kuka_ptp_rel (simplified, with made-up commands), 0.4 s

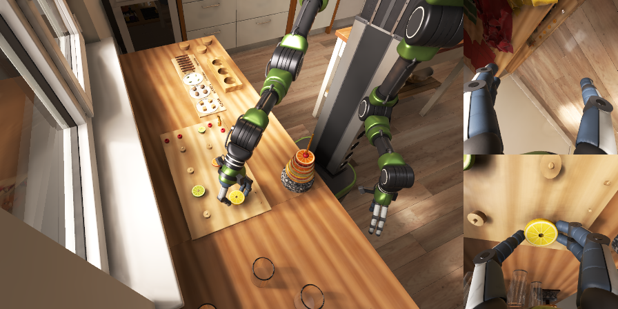R joints -32 58 34 -10 -52 -148, 728 187 886, -2 18 -98, -99 -13 0, 47, tips 0 -33 145, 12 32 146, -12 32 146. L joints 48 -14 115 -10 -112 -15, 289 478 717, 31 34 -89, -76 -47 -44, 126, tips 0 75 145, 12 -74 147, -12 -74 147. Torso joints 555. Base. Camera 959 524 1640, -33 -52 -79, -84 54 0

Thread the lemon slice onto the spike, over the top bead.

R: PTP_REL {A1 -2.38, A2 -5.80, A3 23.85, A4 2.60, A5 -17.46, A6 -5.04}
R: GRIP(32.2)
R: SET_index({index_x 0.0, index_y -1.4, index_z 0.3})
